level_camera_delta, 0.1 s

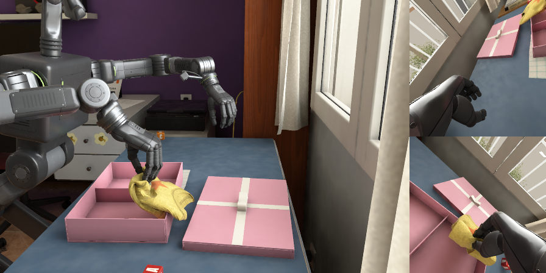R -142 330 825, 1 100 0, 100 -1 1, 0, tips 12 36 124, 21 50 126, 3 51 127, -13 47 121, -27 49 109. L 47 326 1310, 0 100 0, -64 0 77, 30, tips 15 -24 124, 21 -69 125, 4 -69 125, -13 -70 122, -28 -72 109. Base. Camera 469, 0 28 96, 100 1 0

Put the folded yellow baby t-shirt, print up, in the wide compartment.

R485510501500500498500t509543476i497477487m503484491r500500500l499501500 L500500500500500500501t500500500m500499500r500501500l500500500 B500500500
